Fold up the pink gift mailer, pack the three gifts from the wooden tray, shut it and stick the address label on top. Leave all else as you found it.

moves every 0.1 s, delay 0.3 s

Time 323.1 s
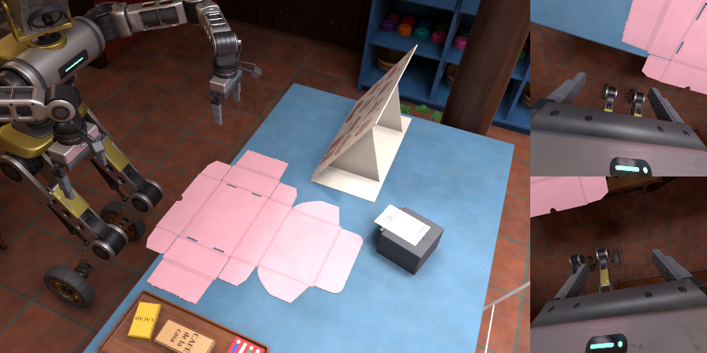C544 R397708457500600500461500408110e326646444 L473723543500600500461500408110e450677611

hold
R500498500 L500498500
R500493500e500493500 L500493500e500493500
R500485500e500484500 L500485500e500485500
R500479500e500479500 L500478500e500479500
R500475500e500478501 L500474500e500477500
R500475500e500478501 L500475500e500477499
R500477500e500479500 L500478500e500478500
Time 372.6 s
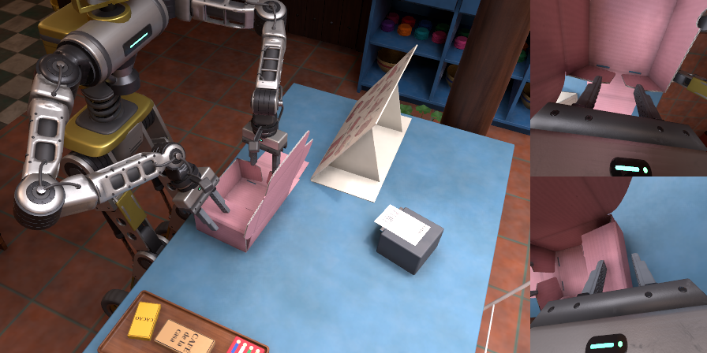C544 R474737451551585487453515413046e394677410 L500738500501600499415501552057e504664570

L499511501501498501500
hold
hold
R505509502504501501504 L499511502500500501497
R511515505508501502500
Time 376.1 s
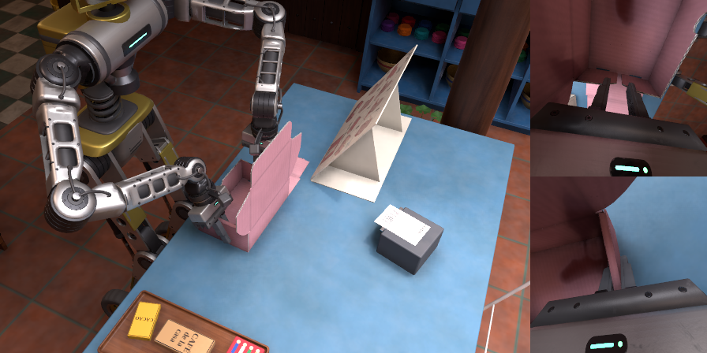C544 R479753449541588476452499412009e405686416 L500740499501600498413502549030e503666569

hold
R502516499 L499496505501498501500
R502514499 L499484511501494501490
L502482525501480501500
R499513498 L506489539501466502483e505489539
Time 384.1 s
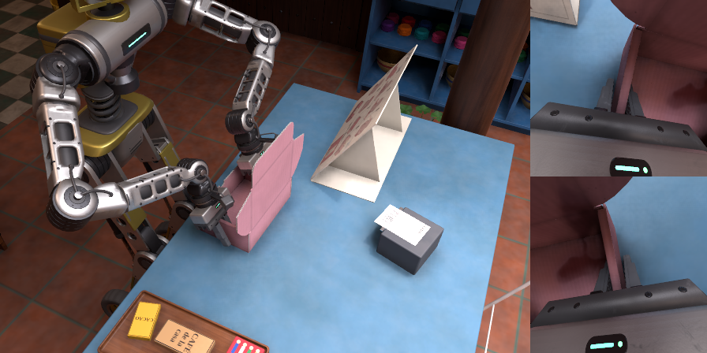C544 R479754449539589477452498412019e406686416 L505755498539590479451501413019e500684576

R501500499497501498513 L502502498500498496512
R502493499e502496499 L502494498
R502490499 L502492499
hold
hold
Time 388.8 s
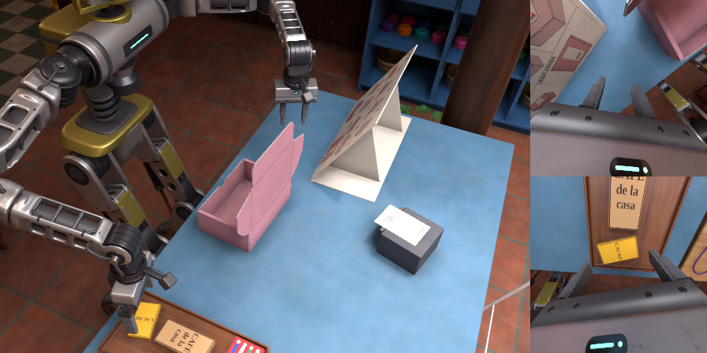C544 R435740393500600499487499401102e368663410 L520719526499600500400499493046e504660596

R500521500e507504499
R501517500e506503499
R500510500 L500501500
R500503500
hold
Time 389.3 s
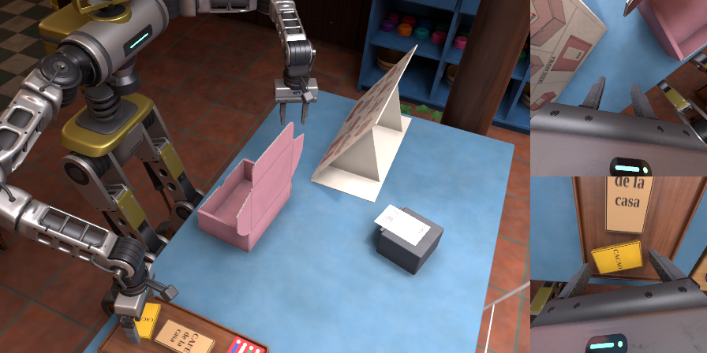C544 R434751392500600499487499401102e371665409 L520719526499600500400499493046e504660596

R500500500500500500460
R500500500500500500460
R500500500500500500460
R500500500500500500490
R500500500500500500490
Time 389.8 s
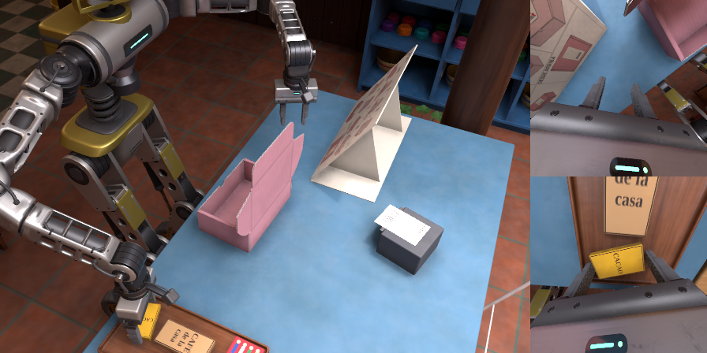C544 R434754392500600499487499401084e372666409 L520719526499600500400499493046e504660596

R500500500500500500490
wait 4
R500486500
R500471501
R503465507500502500500
R509468516500503500500
R519477532500505500500
R526486547500507500500
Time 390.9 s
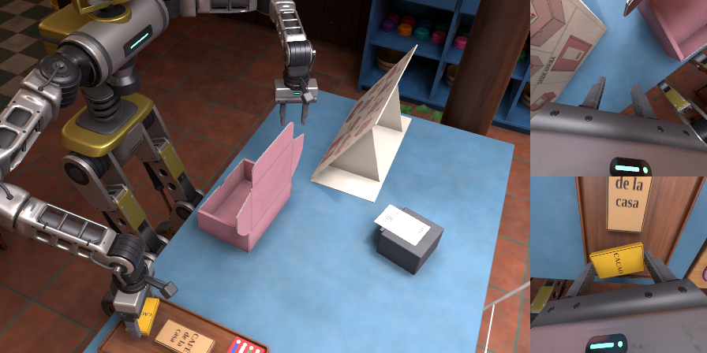C544 R435746393500600499487499401084e370664409 L520719526499600500400499493046e504660596

R530490555500507500500
R530490555501508500500
R530490554501508500500
R530490555501508500500e541508499
R531489555500508500500
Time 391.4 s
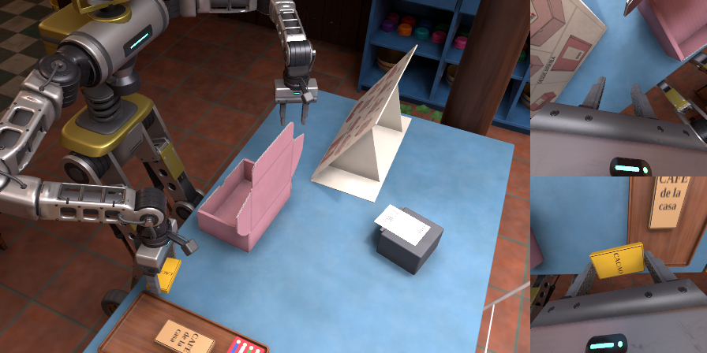C544 R446736415500600498476499403084e375664409 L520719526499600500400499493046e504660596

R530489555500508500500
R529491555500508500500
R530492555501507500500
R530495554501506500500
R528498551500505500500e550506522
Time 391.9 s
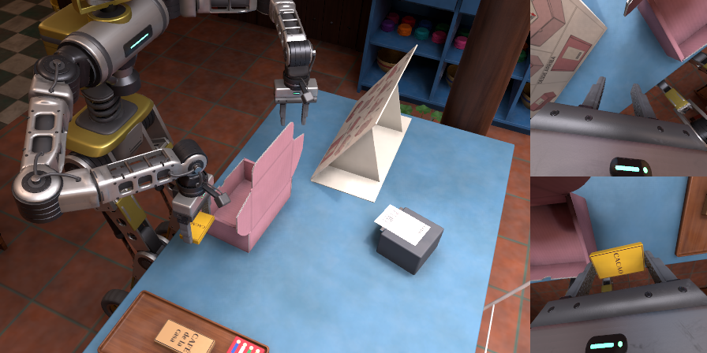C544 R462730444500600499462499408084e397670409 L520719526499600500400499493046e504660596

R522501541500505500500
R516504529500504499500
R508504515
hold
hold
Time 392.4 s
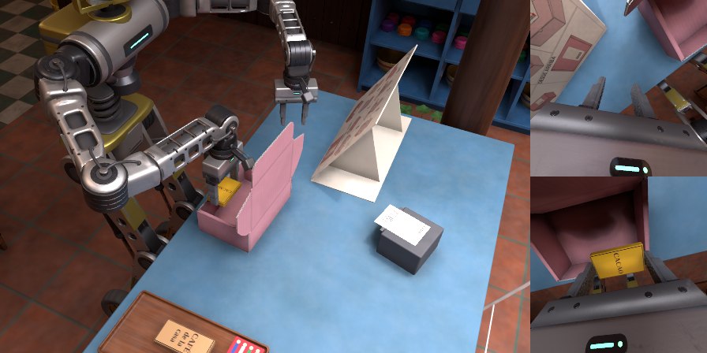C544 R475729468499600499453499412084e423674419 L520719526499600500400499493046e504660596

hold
R500513500
R500526500
R500535500500501501500
R500536500
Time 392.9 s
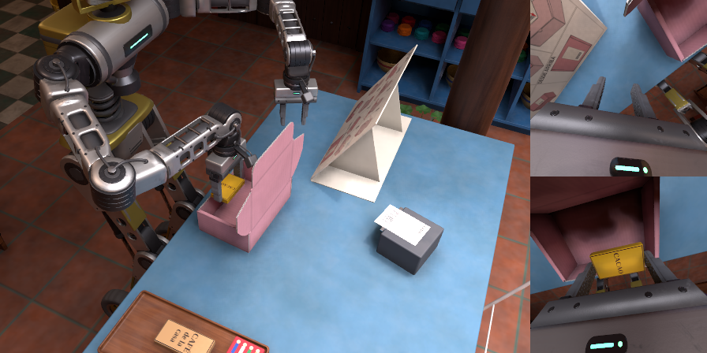C544 R477730472500600499451499413084e426675422 L520719526499600500400499493046e504660596

R500533500
R500527500
R500521500
R500517500500500499510e499505502
R500509500500500499509
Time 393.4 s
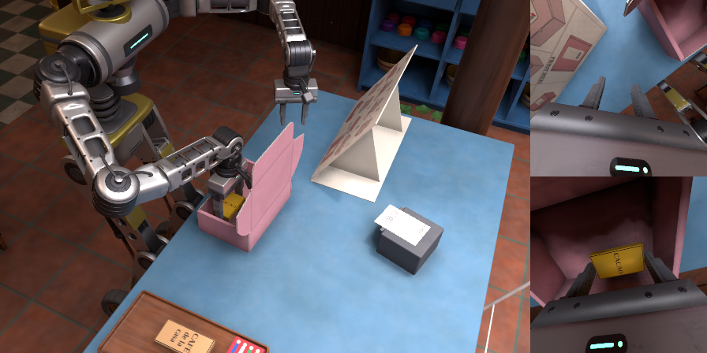C544 R477748472499600499450499413084e426683424 L520719526499600500400499493046e504660596

hold
R500500500
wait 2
R500484500
R500466500
R500453500
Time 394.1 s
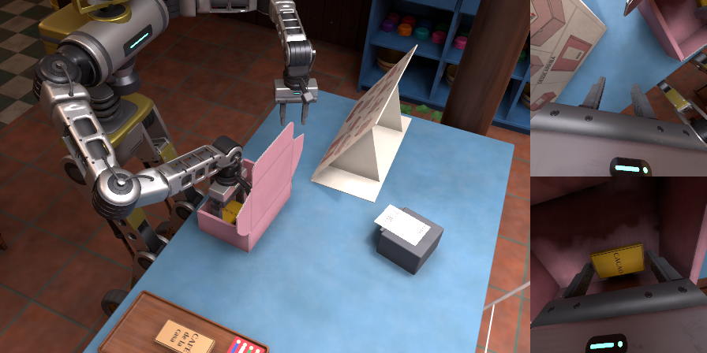C544 R477754472500600499451499413093e425686425 L520719526499600500400499493046e504660596

R499450496500500500486
R493461477500499499500e486477484
R487478456499499498490e467480476
R481492443499499498500e454486475
R478499438498499498493e448489478
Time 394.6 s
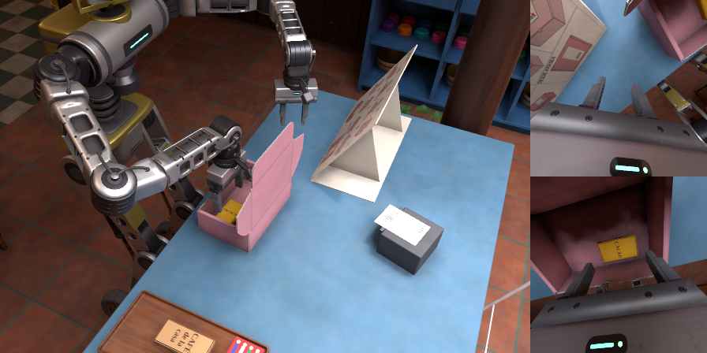C544 R477736472501600499451499413079e425679422 L520719526499600500400499493046e504660596

R477504437498499497500e445489482
R478505437498499496500
R484506436497499495500
R493506434497498495500
R508506435497498495500
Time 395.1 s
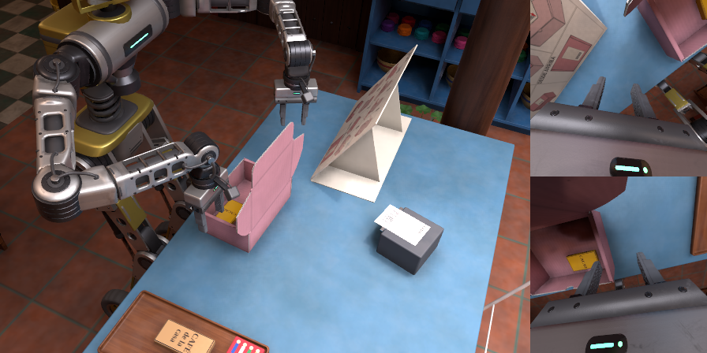C544 R468731443505600497452500412062e402670410 L520719526499600500400499493046e504660596

R521506437497499495500
R531506441497499495500
R535506443497499496500
R537506446497499497500e538506506
R536507449498499497500e544505509
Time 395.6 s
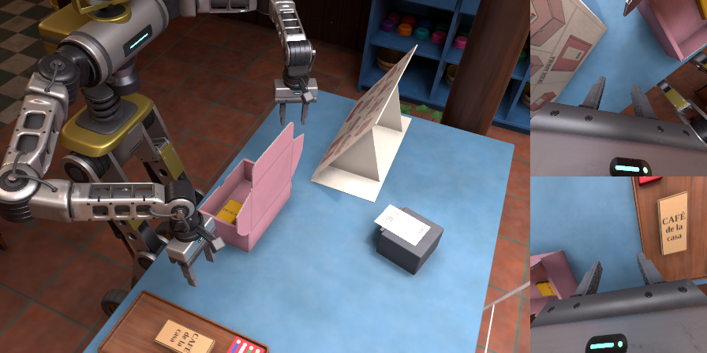C544 R468734408515599493455500411062e389668408 L520719526499600500400499493046e504660596

R530508458498499497500
R522509469498499498500
R513505484
R506501496
hold
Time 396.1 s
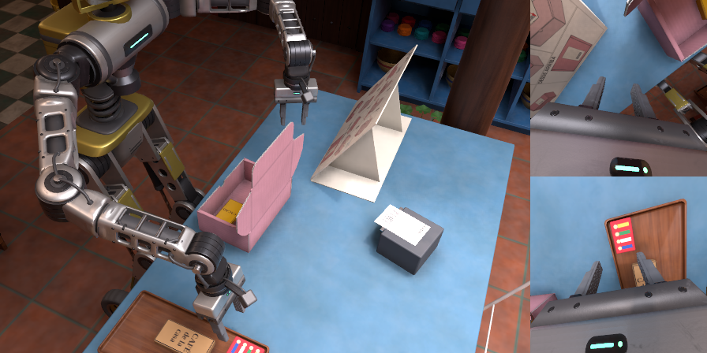C544 R485738380520597490456500410062e408672412 L520719526499600500400499493046e504660596

hold
hold
hold
hold
hold
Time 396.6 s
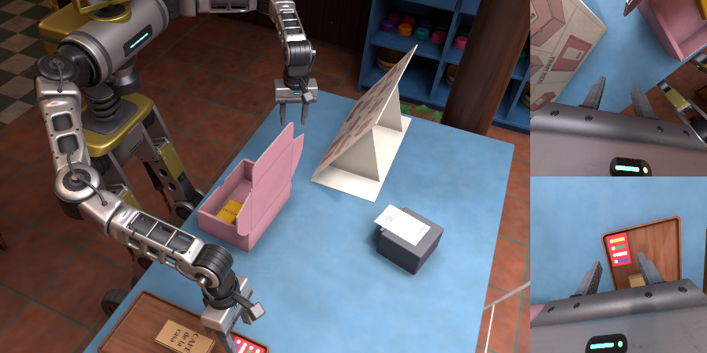C544 R488739376521597489457499410062e413673414 L520719526499600500400499493046e504660596

hold
R500510500500501500500
R500520499
R500525498500501500500
R500523499
R499520500
R499517500
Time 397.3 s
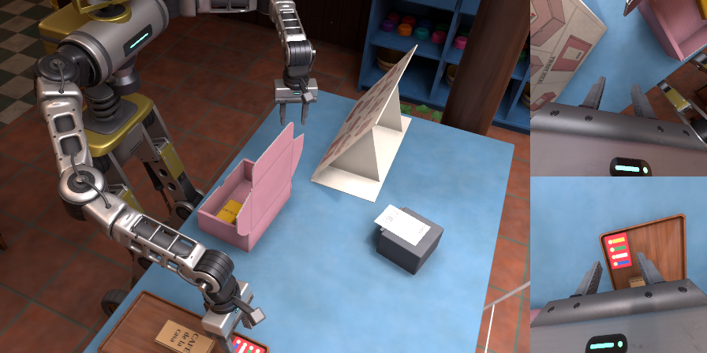C544 R488743376521597489456499410062e414675415 L520719526499600500400499493046e504660596

R500510500
hold
hold
R500502500500501500460
R500502500500501500460
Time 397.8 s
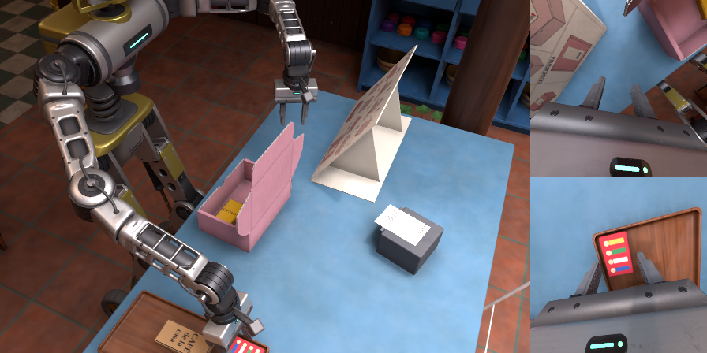C544 R488752375522597489456499410062e417679418 L520719526499600500400499493046e504660596

R500502499500500500460
R499502499499500501490
R499502499499500501490
R499502499500500501490
R499502499500500500500
hold
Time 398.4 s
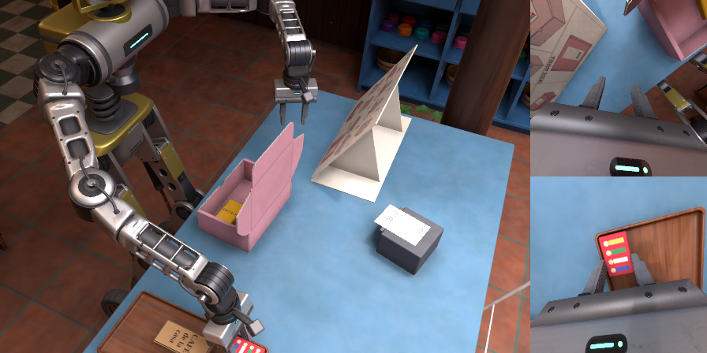C544 R488752376522597489455500411044e417679418 L520719526499600500400499493046e504660596

hold
hold
hold
R499488499
R499474500
R497465507
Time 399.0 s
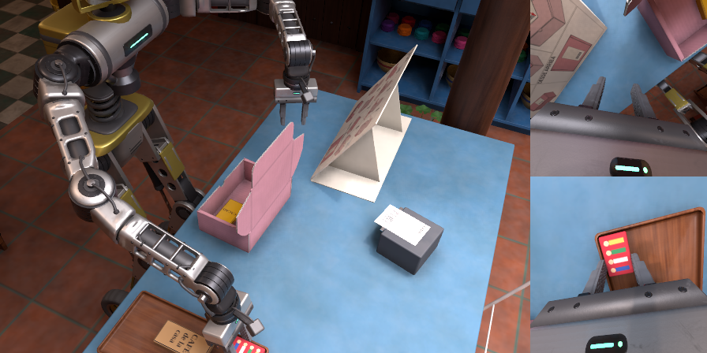C544 R488752376522597489455500411044e417679418 L520719526499600500400499493046e504660596

R492467516e475482486
R483476529e465484485
R476487541501501500500
R470493549
R468495553501501501500
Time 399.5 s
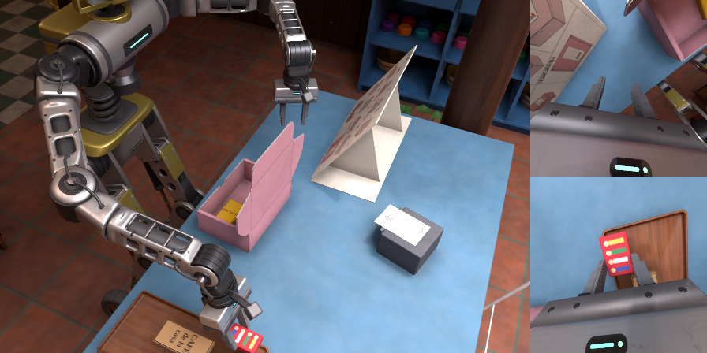C544 R487742377522597488455499411044e409673413 L520719526499600500400499493046e504660596

R469495556
R472495558501501501500
R478494560
R484493562500501500500
R494493562e513501500
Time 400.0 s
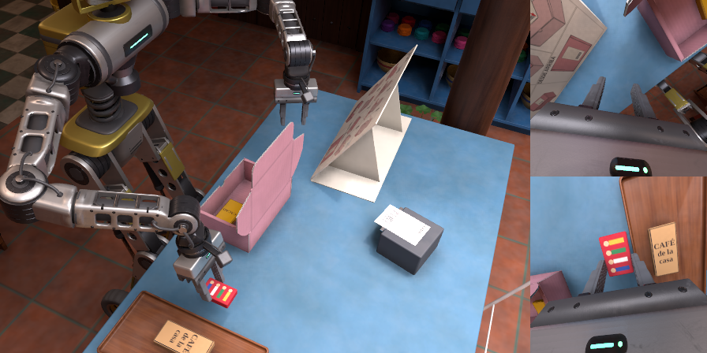C544 R472735404521597488454499411044e389669408 L520719526499600500400499493046e504660596

R506493562501501500500
R519492559
R528493556
R536494551500501500500
R542495545500501500500
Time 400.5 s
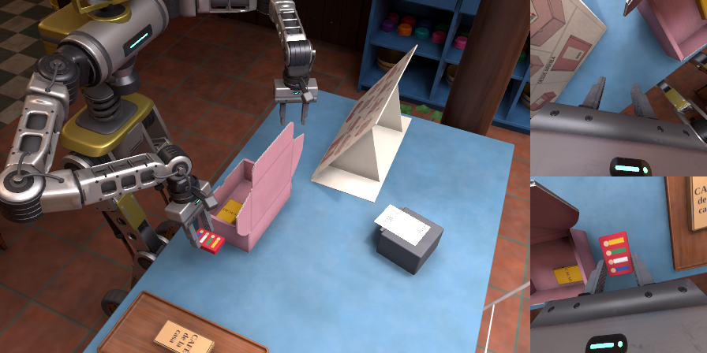C544 R466731437522597487452499412044e391669408 L520719526499600500400499493046e504660596

R538499535e549505523
R529503524e534502519
R517503513
R507502504
R501501500
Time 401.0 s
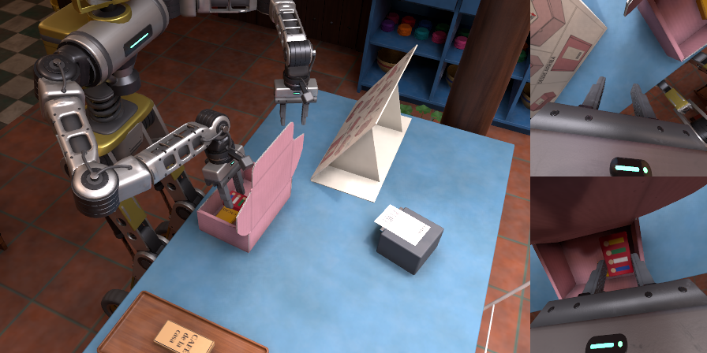C544 R484728462520597487451499413044e421675419 L520719526499600500400499493046e504660596

hold
hold
hold
hold
hold
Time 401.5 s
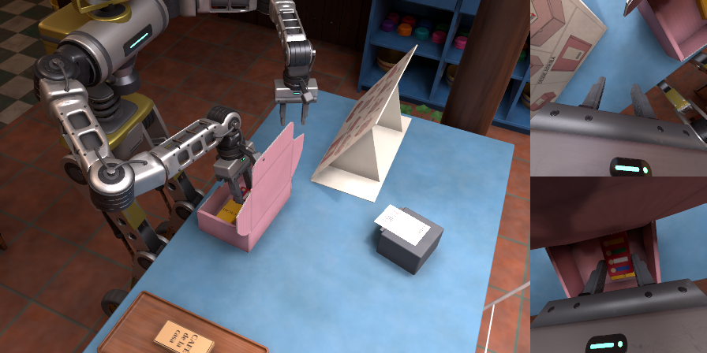C544 R488729465521597488451499413044e426676421 L520719526499600500400499493046e504660596

hold
R500512499
R500526499
R500535500
R500536501
R500533500
R500527500
R499522500
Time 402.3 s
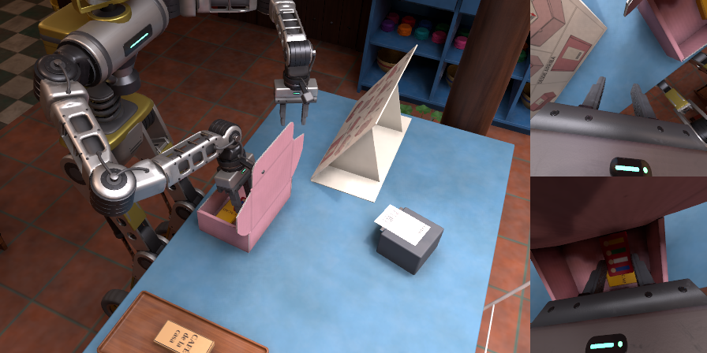C544 R489738465521597487451499413044e425680422 L520719526499600500400499493046e504660596

R500517500500500500510e501504502
R500510500500500500509
hold
hold
hold
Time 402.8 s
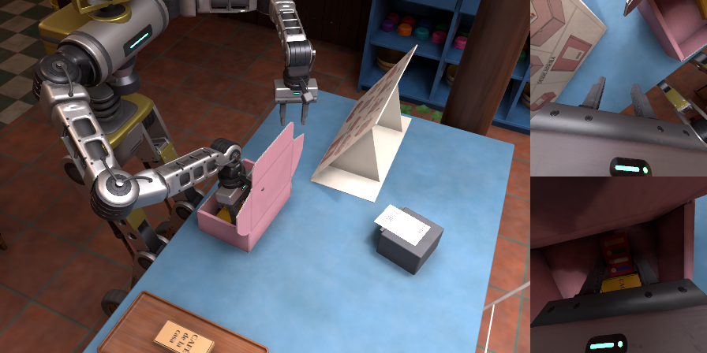C544 R488753465521597488451499413052e424686425 L520719526499600500400499493046e504660596

hold
R500483500
R500465500
R501451500
R498449497500500501510
R485462480501500502500
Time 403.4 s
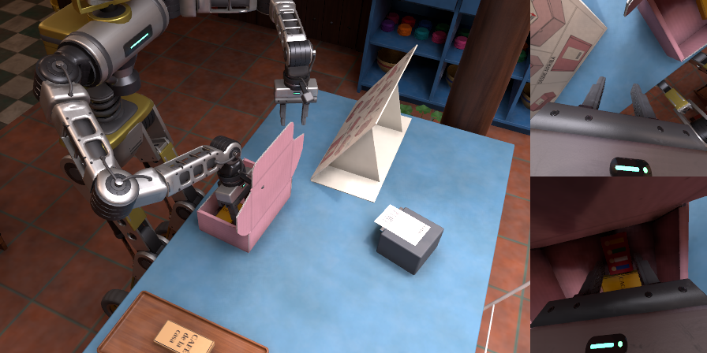C544 R488748465521597487451499413053e424685424 L520719526499600500400499493046e504660596

R471481461501499503508e462483475
R464495448501499503500e448484473
R463502444502499504503e445485478
R464506442502499505500
R467509440502499504500
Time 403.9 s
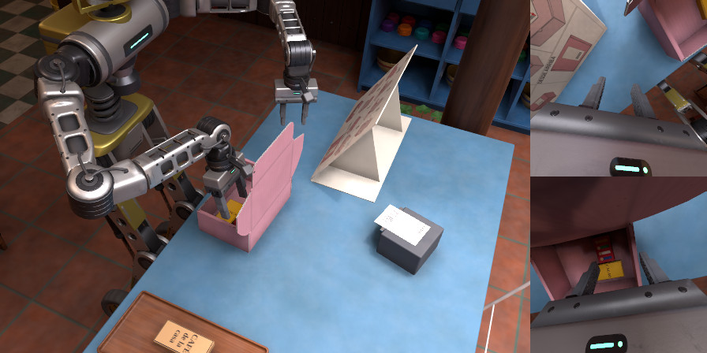C544 R480730454519598489452499412071e417675416 L520719526499600500400499493046e504660596

R472510438502498504500
R477510436502498505500
R484509435503498506500
R490508434503498506500
R494507434502498505500
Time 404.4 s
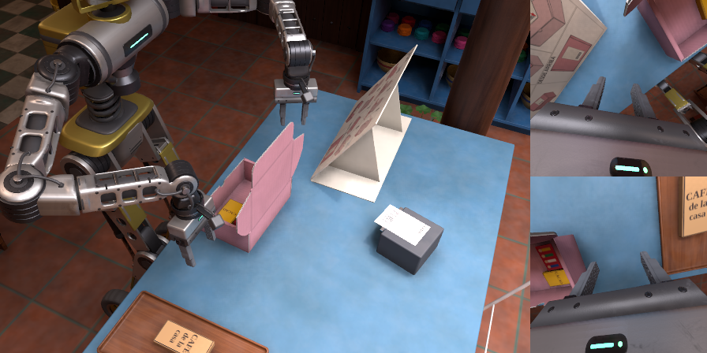C544 R465733425512599493454499411074e390669408 L520719526499600500400499493046e504660596

R496507436502498505500
R497508449501498504500e519502501
R498508464500499503500
R499505481500499502500
hold
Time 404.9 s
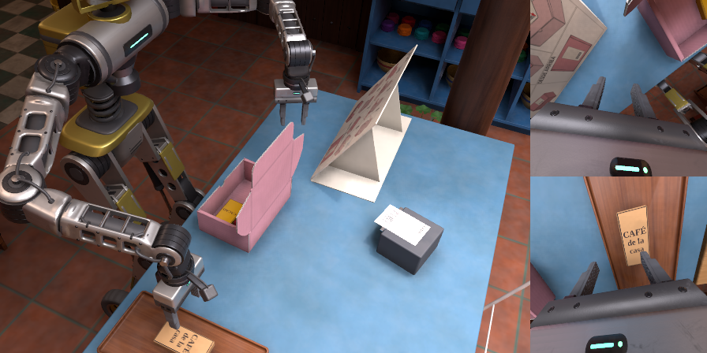C544 R459738387502600499457500410074e389669408 L520719526499600500400499493046e504660596

hold
hold
hold
hold
R500511498500502500500
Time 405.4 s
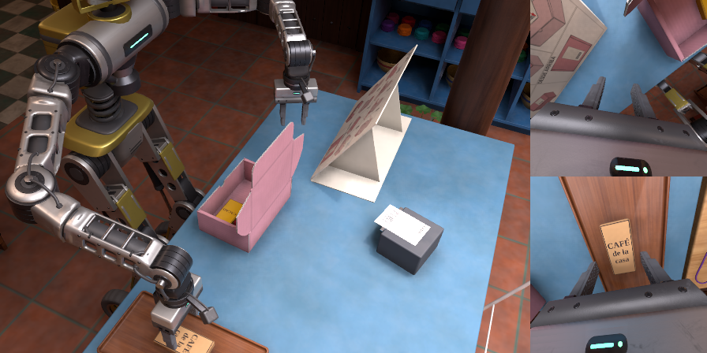C544 R458740380499600500458500409074e394670409 L520719526499600500400499493046e504660596

R500522497500503500500
R500526498500502500500
R499524498
R499522499500501500500
R500519500
R501511500
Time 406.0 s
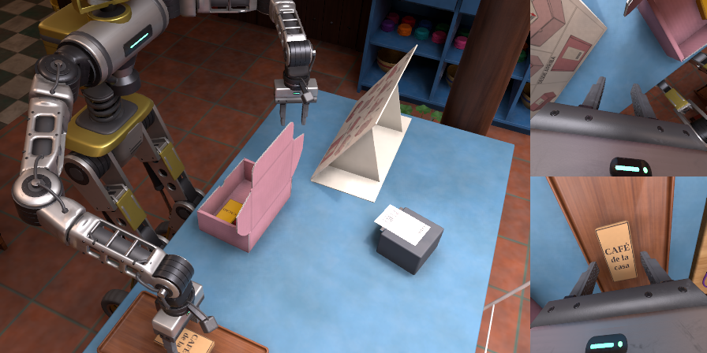C544 R458747379499600500456499410074e396672410 L520719526499600500400499493046e504660596

hold
R499500500
R499500500499500500460
R500500500499500500460
R500500500500500500460
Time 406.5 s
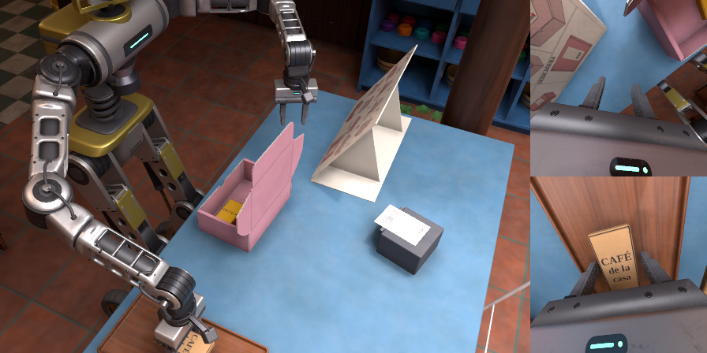C544 R458755379499600500455499411074e398676411 L520719526499600500400499493046e504660596

R500500500500500500490
R500500500500500500490
R500500500500500500490
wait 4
R500486500
R500471501
R501464508
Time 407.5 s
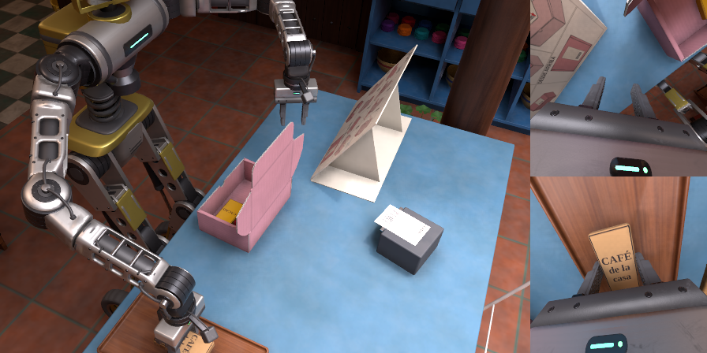C544 R458755379499600499455499411056e398676411 L520719526499600500400499493046e504660596

R503467518
R503476537e487486496
R502485554501501500500
R501489562
R500490563501501500500
